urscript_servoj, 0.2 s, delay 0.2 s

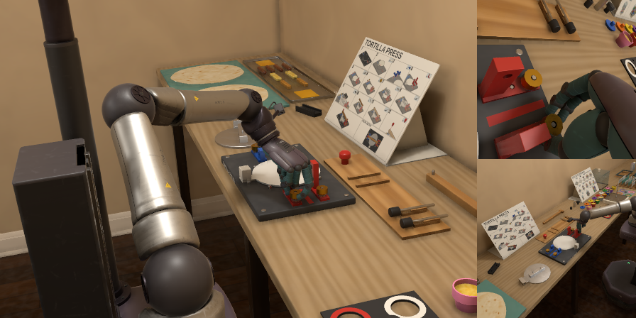R joints -95 53 -60 76 7 75 94, 398 401 50, 0 0 -100, 65 -76 0, 20, tips 15 29 124, 24 65 125, 6 64 125, -10 42 56, -22 42 51. Torso joints 581. Base. Camera -12 -822 682, 20 90 -39, 97 -25 -7
servoj([-1.6641, 0.9312, -1.0461, 1.3314, 0.1287, 1.3084, 1.6481])
rq_move(201)
set_thumb([0.015, 0.029, 0.124])
set_index([0.024, 0.065, 0.125])
set_middle([0.006, 0.064, 0.125])
set_ring([-0.010, 0.042, 0.056])
set_little([-0.022, 0.042, 0.051])
set_torso([0.581])
set_base([0.000, 0.000, 0.0000])

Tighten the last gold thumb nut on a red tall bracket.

servoj([-1.7454, 0.7339, -0.9890, 1.6064, -0.0195, 0.8360, 1.2551])
rq_move(177)
set_thumb([0.014, 0.025, 0.125])
set_index([0.024, 0.070, 0.125])
set_middle([0.006, 0.069, 0.125])
set_ring([-0.010, 0.042, 0.057])
set_little([-0.021, 0.042, 0.051])
set_base([0.000, 0.000, 0.0001])
